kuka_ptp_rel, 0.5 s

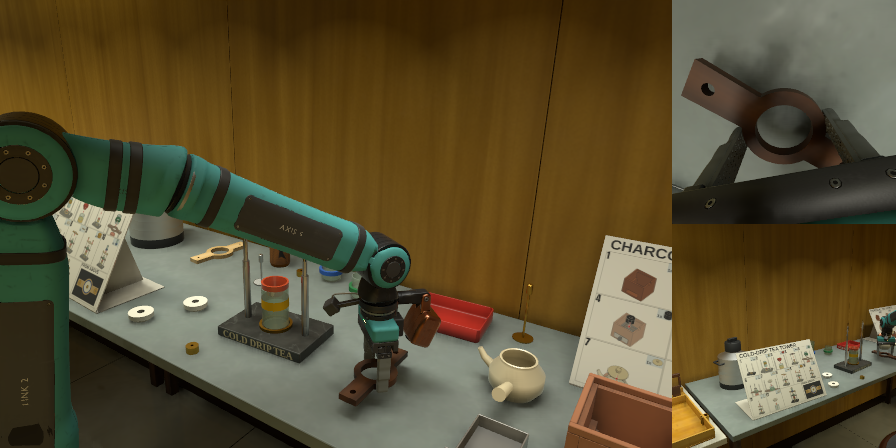R joints 44 1 116 0 63 13, 474 -393 41, 0 0 -100, 84 55 0, 81. Base. Camera -334 -632 610, 88 35 -32, 37 -93 1

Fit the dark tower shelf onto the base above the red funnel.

PTP_REL {A1 -3.56, A2 -2.21, A3 -9.09, A4 0.09, A5 11.13, A6 -15.01}
GRIP(70.8)
